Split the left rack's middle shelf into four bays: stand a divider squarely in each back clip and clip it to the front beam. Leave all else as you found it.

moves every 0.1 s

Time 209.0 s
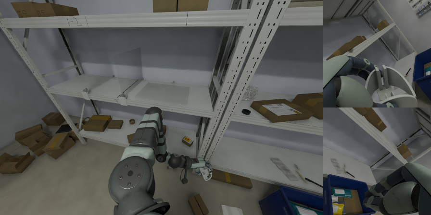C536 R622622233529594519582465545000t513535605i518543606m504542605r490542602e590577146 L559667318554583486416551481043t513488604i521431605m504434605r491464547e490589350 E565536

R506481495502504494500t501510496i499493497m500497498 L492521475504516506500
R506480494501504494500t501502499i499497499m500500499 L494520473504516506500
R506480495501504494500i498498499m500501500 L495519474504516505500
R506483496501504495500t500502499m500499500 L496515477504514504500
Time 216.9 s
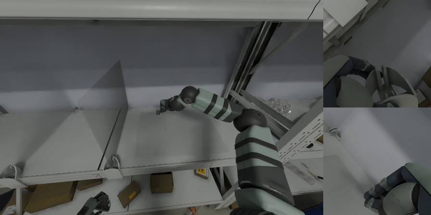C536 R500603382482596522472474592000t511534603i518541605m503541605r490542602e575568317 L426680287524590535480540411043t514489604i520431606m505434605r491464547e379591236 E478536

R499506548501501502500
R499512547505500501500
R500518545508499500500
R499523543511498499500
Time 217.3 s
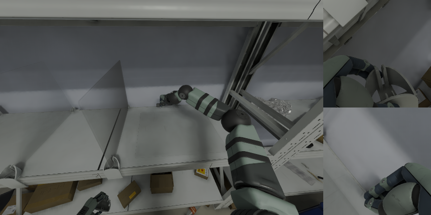C536 R499608403481594526473469591000t511534603i518541605m503541605r490542602e566572321 L426680287524590535480540411043t514489604i520431606m505434605r491464547e378591236 E478536

R499526540513497498500
R500524533513496497500 Lt501464489
R500519524511497497500
R500511512
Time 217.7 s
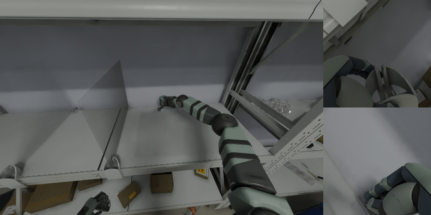C536 R498618418483590541467455583000t511534603i518541605m503541605r490542602e560579323 L426680287524590535480540411043t514489604i520431606m505434605r491464547e378591236 E478536

hold
hold
hold
R501509498
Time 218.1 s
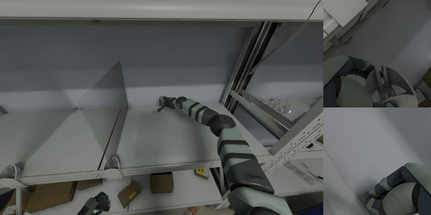C536 R498619419483589543466454582000t511534603i518541605m503541605r490542602e559580323 L426680287524590535480540411043t513489604i520431606m505434605r491464547e378591236 E478536

R501518499
R501522499500499501500e498517500
R501520498501499501500
R502519498
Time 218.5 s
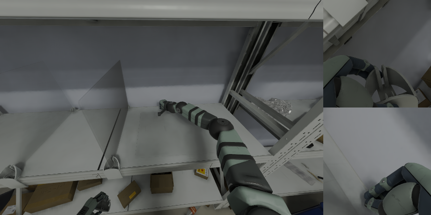C536 R498628419482589543466454582000t511534603i518541605m503541605r490542602e560585323 L426680287524590535480540411043t513489604i520431606m505434605r491464547e379591236 E478536

R501515497
R501509493
R502507487t502512496i499492497m500496498
R502506478t504522488i498485492m501491495
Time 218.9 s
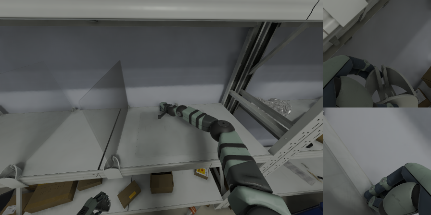C536 R498631417481588544467452581000t511539602i519542606m503543605r490542602e562587323 L426680287524590536480540411043t513489604i520431606m505434605r491464547e379591237 E478536

R503506470t505527484i497481490m501489494
R504505465i497480489m501486494r500496500
R504505464m500485493
R504505465
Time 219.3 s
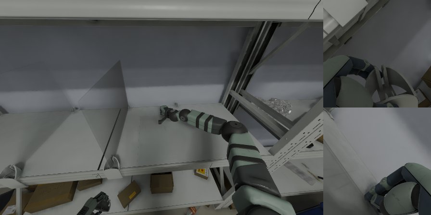C536 R499630405481588544467452581000t510542601i517539604m504545607r489539602e572586320 L426680287524590535480540411043t513489604i520431606m505434605r491464547e378591236 E478536

R503506466t507524485e517502493
R503506466i498482490e517504493
R504506468
R503506478
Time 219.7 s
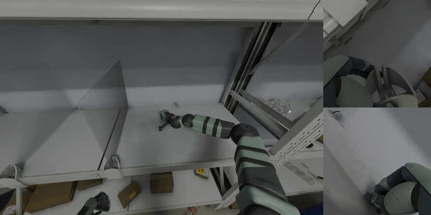C536 R500631392481588545467452581000t510543601i518539604m502545607r490538602e580586316 L426680287524590535480540411043t513489604i520431606m505434605r491464547e378591236 E478536

R502503490t506520488i498483491m502485493
R501488498t504513493i499488494m502488494
R501474501t503505497i500493497m501490495
R500475501t501497500i502501500m500496497r500504500
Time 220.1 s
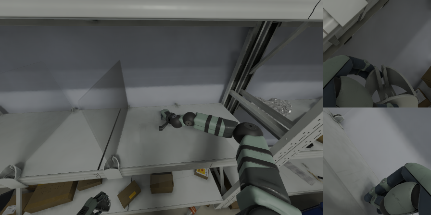C536 R500626390482588543466453582000t510541602i518538604m504544607r490538602e581583316 L426680287524590535480540411043t513489604i520431606m505434605r491464547e378591236 E478536

Rt501496501i502503501m500497498
Rt500497500
R501499499 Lt501464489
B499500499
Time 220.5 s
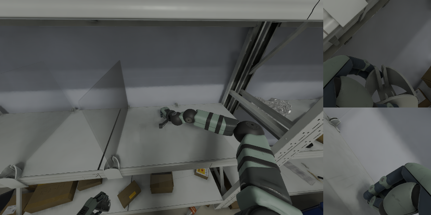C536 R500623390482588543466453582000t510539601i519540605m503543606r490542602e581582316 L426680287524590535480540411043t513489604i520431606m505434605r491464547e378591236 E478536

B494496492
B485490478
B473483462
B463477448
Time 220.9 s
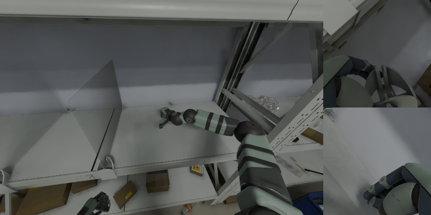C536 R502623389483589543466454582000t510539601i519540605m503543606r490542602e584582314 L427680286524590535480540411043t512489604i520431606m505434605r491464547e381591235 E478536

B455472438
B451470432
B449469429
B451471431
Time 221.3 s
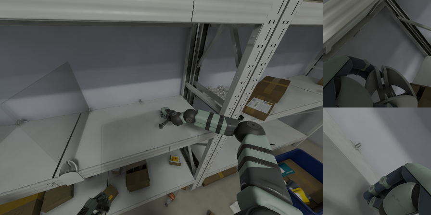C536 R500623390482588543466453582000t510539601i519540605m503543606r490542602e580582315 L425680286523591535480540411043t512489604i520431606m505434605r491464547e377591235 E478536

B455473437
Rm500497499 B461477446
B471482458
B482489473
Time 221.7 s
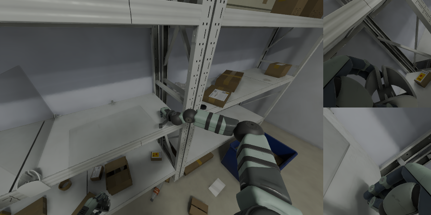C536 R499623391481588543466453582000t510538601i519540605m503543606r490542602e578582317 L425680287523591536480540411043t512489604i520431606m505434605r491464547e376591237 E478536

B493495489
Rm500498498
hold
hold
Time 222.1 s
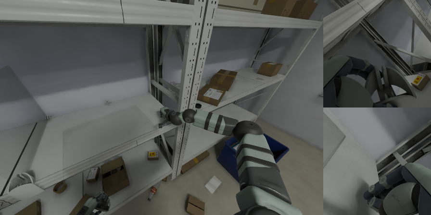C536 R500623391482589543466454582000t510538601i519540605m503543606r490542602e581582316 L426680287524591535480540410043t512489604i520431606m505434605r491464547e379591236 E478536

hold
hold
hold
hold
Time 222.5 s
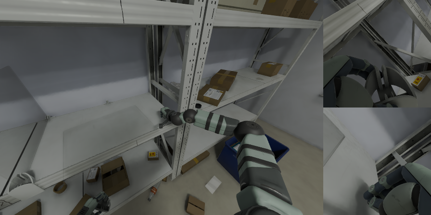C536 R500623390482588543466453582000t510538601i519540605m503543606r490542602e580582316 L425680287524590536480540411043t512489604i520431606m505434605r491464547e378591236 E478536

hold
hold
R506494489503497503500
R511489478507494507500t500493502i501506502m500504500r499506501
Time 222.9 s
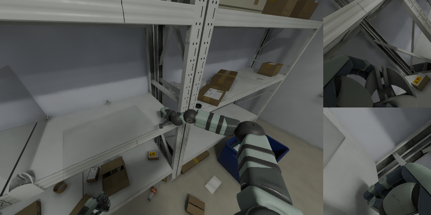C536 R501622389480587544466452580000t510538601i519540605m503543606r490542602e584582314 L426680287524590535480540411043t512489604i520431606m505434605r491464547e379591236 E478536

R513487470509492509500t500481503i501517504m499516501r499515501
R510488466510491510500t500473502i500525502m500525501r500523500 Lt503464489
R505490464511491511500t500478501m501518500r501518499
R500492464511491511500t501487500i499514498m501511499r501510499
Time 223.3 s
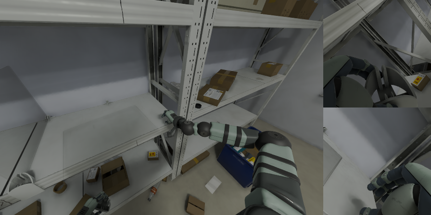C536 R504617376462576553464435567034t510516604i520562608m503564607r489562603e597585304 L425680287524590535480540411043t512489604i520431606m505434605r491464547e378591236 E478536

R495494464511490511500i499506498r500506500
R491496463511490511500r500503500
R486499462511491511500t501500500i499501499
R481502462511491511500
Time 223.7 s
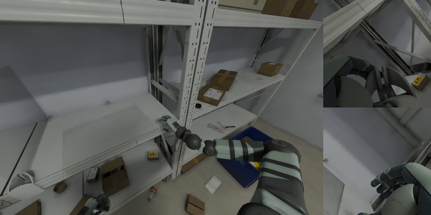C536 R500615360444560557467420551044t511510604i519567606m503568606r489568602e600591300 L426680287524590535480540411043t512489604i520431606m505434605r491464547e378591237 E478536

R475504462511490511500t501501501i499500500e483527511
R471506463511490511500t501500501i499500500e477532513
R469508463511491511500e471535514
R467509464510492510500e466536513
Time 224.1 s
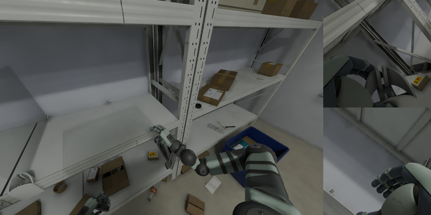C536 R488617344428540556475409533044t512511605i518568606m503568606r490568602e592603305 L426680287524590535480540411043t512489604i520431606m505434605r491464547e378591236 E478536

R465511465509492509500e463536510
R463513467509493509500
R462514468509493508500
R461514469508493508500
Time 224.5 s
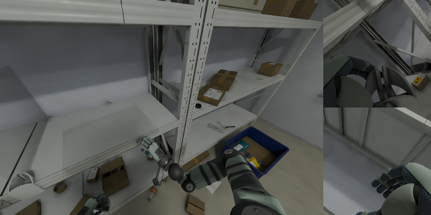C536 R471622330418523552485403518044t512511605i518568606m503568606r490568602e575619309 L426680287524590535480540411043t512489604i520431606m505434605r491464547e378591236 E478536

R461514471507493507500e462535491 Lt504464489
R461515472507493507500e463534486
R461515473507494507500e459529486
R461514474507494506500e459526483
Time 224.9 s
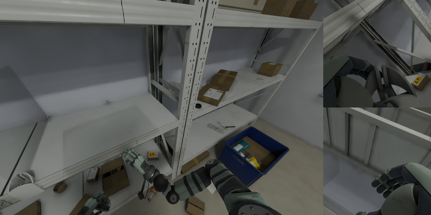C536 R454628318411508546494400506044t512511605i518568606m503568606r490568602e558633304 L426680287524590535480540411043t514489604i520431606m505434605r491464547e378591236 E478536

R467513478505495505500e467523481
R475510483504497504500e474516484
R487505490502498502500
hold
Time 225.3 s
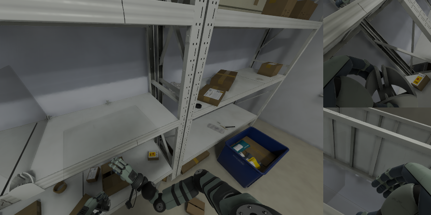C536 R442633311409500541500400500044t512511605i518568606m503568606r490568602e547640298 L426680287524590535480540411043t514489604i520431606m505434605r491464547e379591237 E478536

hold
hold
hold
hold
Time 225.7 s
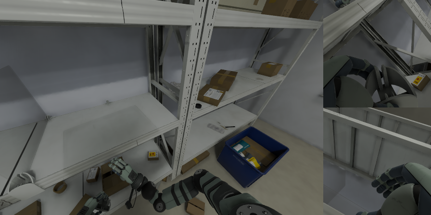C536 R442633311409500541500400500044t512511605i518568606m503568606r490568602e546640298 L426680287524590535480540411043t514489604i520431606m505434605r491464547e379591237 E478536

R492499510t500503500i500496500m500496500r500496500
R483498520t500505500i500495500m500494500r500495500
R479497524i500495500r500495500
R481498522t500505500i500494500m500494500r500495500
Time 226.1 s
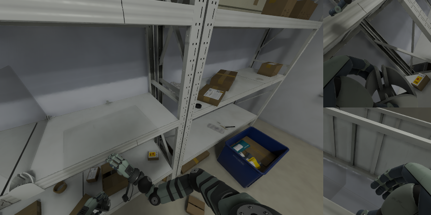C536 R436632318409500541500400500036t513514605i518563606m503563606r490563602e540639299 L426680287524590535480540411043t514489604i520431606m505434605r491464547e379591237 E478536

R485497518500501501500t500505500i500494500m500494500r500495500
R490498512t500505500i500494500m500494500r500495500
R496498506500500500500t500505500i500494500m500494500r500495500
R500499501t500505500i500494500m500494500r500495500
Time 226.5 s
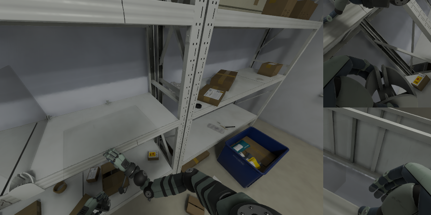C536 R431632324409500541500400500023t513520605i518556606m503556606r490557602e535638298 L426680287524590535480540411043t514489604i520431606m505434605r491464547e379591237 E478536

Rt500505500i500494500m500494500r500495500
Rt500505500i500494500m500494500r500495500
Rt500505500i500494500m500494500r500495500
Rt500506500i500493500m500494500r500495500
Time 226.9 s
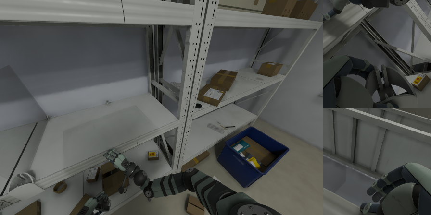C536 R431632324409500541500400500010t513526605i518549606m503548606r490551602e535638299 L426680287524590535480540411043t514489604i520431606m505434605r491464547e379591236 E478536

Rt500506500i500493500m500494500r500495500 Lt501464489m501517495
Rt500506499m500495499r500495500
Rt500506499i500496499r500494500
Rt501508497i500494498m500497498r500493500
